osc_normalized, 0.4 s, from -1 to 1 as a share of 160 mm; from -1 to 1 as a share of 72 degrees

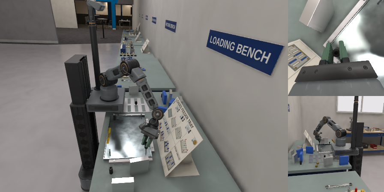R 334 -487 95, -36 -46 -81, -79 61 0, 19. Base. Camera 254 -1161 779, 7 88 -47, 100 -6 4

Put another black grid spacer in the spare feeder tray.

[0.000, -0.001, -0.069, 0.000, 0.000, 0.000, 1.00, 0.000, 0.000, 0.000]
